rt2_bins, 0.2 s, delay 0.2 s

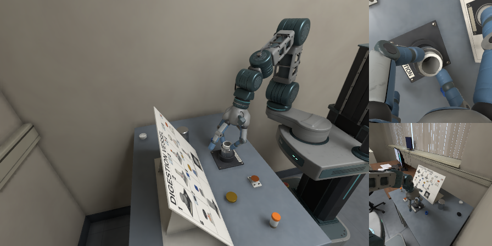R 466 52 88, 28 14 -95, 49 -87 2, 32, tips 0 -25 157, 98 0 156, 0 26 157, -97 0 156. Base. Camera 674 607 572, -5 -84 -54, -99 11 -7

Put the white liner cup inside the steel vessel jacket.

0 127 130 134 128 128 133 186 128 125 128 128 128 128 128 131 128 128 128 128 128 128 128
